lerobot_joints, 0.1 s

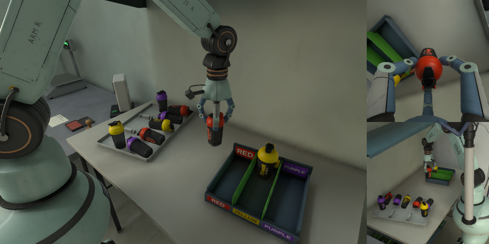R joints 24 25 103 3 48 -61, 446 -201 177, 0 0 -100, 82 57 0, 52, tips 0 -33 146, 30 17 146, -30 18 146. Torso joints 315. Base. Camera -32 -512 516, 62 59 -51, 67 -74 -5
{"j1.pos": 24.4, "j2.pos": 25.0, "j3.pos": 102.7, "j4.pos": 2.8, "j5.pos": 48.3, "j6.pos": -60.8, "grip.pos": 37, "thumb_x.pos": 0.0, "thumb_y.pos": -32.5, "thumb_z.pos": 146.1, "index_x.pos": 30.3, "index_y.pos": 17.1, "index_z.pos": 146.2, "middle_x.pos": -30.1, "middle_y.pos": 17.9, "middle_z.pos": 145.9, "t1.pos": 315.0, "forward.pos": 0.0, "left.pos": 0.0, "turn_left.pos": 0.0}

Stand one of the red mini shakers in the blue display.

{"j1.pos": 28.9, "j2.pos": 30.4, "j3.pos": 94.7, "j4.pos": 2.5, "j5.pos": 50.8, "j6.pos": -83.5, "grip.pos": 26, "thumb_x.pos": 0.0, "thumb_y.pos": -22.6, "thumb_z.pos": 142.6, "index_x.pos": 17.2, "index_y.pos": 9.3, "index_z.pos": 142.2, "middle_x.pos": -16.6, "middle_y.pos": 10.5, "middle_z.pos": 141.9, "t1.pos": 315.0, "forward.pos": 0.1, "left.pos": -0.1, "turn_left.pos": 0.0}
